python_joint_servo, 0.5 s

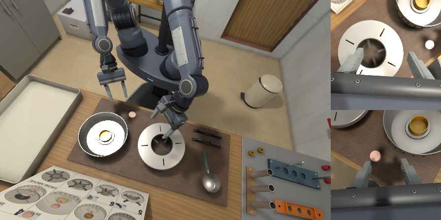R joints -34 31 -8 122 52 8 105, 416 42 129, 32 51 -80, 77 -63 -9, 56. L joints 126 -41 84 112 58 59 87, 452 286 191, 38 -20 -91, -47 -88 0, 84. Torso joints 492. Base. Camera 687 372 759, -47 -16 -87, -53 84 13
right.servo_j([-0.592, 0.534, -0.146, 2.129, 0.901, 0.138, 1.834])
right.gripper.move(0.056)
left.servo_j([2.200, -0.719, 1.472, 1.952, 1.014, 1.030, 1.524])
left.gripper.move(0.084)
torso.move(0.492)
base.move(0.000, 0.000, 0.000)

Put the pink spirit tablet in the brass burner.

right.servo_j([-1.222, 0.985, -0.658, 1.906, 0.930, 0.292, 2.409])
left.servo_j([2.199, -0.715, 1.461, 1.950, 1.003, 1.038, 1.524])
